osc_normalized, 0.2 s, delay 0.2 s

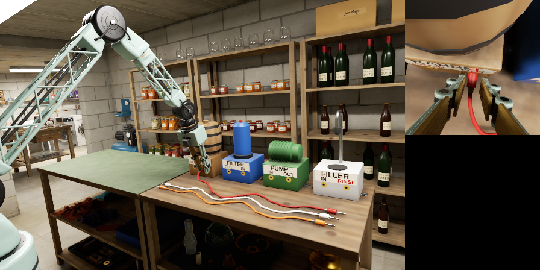R 921 -104 859, 34 1 -94, -1 -100 -1, 32. Base. Camera -119 -923 1263, 78 60 -17, 60 -80 -8

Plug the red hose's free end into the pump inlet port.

[-0.063, -0.078, 0.173, 0.000, 0.000, -0.007, 0.64, 0.000, 0.001, 0.001]
